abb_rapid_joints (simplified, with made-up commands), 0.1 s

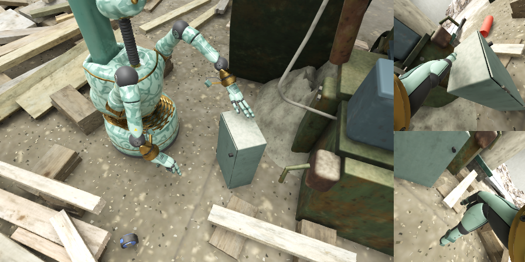R joints 155 4 -41 135 -74 35 46, 336 -303 284, 0 0 -100, 100 0 0, 60, tips 13 -11 103, 13 88 104, 5 37 62. L joints 147 -12 10 85 33 -20 -37, 502 27 372, 11 -5 -99, -89 45 -12, 24, tips 46 -87 62, 22 -119 84, 4 -129 86. Torso joints 5. Camera 618 -674 1131, -24 56 -80, 93 38 -1
T_ROB_R: MoveAbsJ [154.9,3.6,-40.6,134.7,-74.1,35.0,46.3], v10, fine, tool0;
T_ROB_R: g_MoveTo 60.1;
T_ROB_R: Set_thumb [12.7,-10.6,103.2];
T_ROB_R: Set_index [13.0,87.6,104.3];
T_ROB_R: Set_middle [5.0,36.6,62.3];
T_ROB_L: MoveAbsJ [147.4,-11.5,10.3,84.6,32.9,-20.4,-37.1], v10, fine, tool0;
T_ROB_L: g_MoveTo 24.1;
T_ROB_L: Set_thumb [46.4,-87.1,62.5];
T_ROB_L: Set_index [22.0,-118.8,83.8];
T_ROB_L: Set_middle [4.1,-129.0,85.8];
Set_torso [5.3];

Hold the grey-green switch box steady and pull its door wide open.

T_ROB_R: MoveAbsJ [155.0,3.6,-40.6,134.8,-74.2,35.0,46.5], v10, fine, tool0;
T_ROB_R: g_MoveTo 60.0;
T_ROB_R: Set_thumb [12.6,-10.3,103.3];
T_ROB_R: Set_index [13.3,89.0,104.2];
T_ROB_R: Set_middle [5.0,36.2,62.9];
T_ROB_L: MoveAbsJ [146.3,-15.3,11.1,80.3,35.8,-21.8,-37.7], v300, fine, tool0;
T_ROB_L: g_MoveTo 24.2;
T_ROB_L: Set_thumb [47.1,-87.4,62.5];
T_ROB_L: Set_index [22.1,-120.4,81.3];
T_ROB_L: Set_middle [4.2,-128.9,85.8];
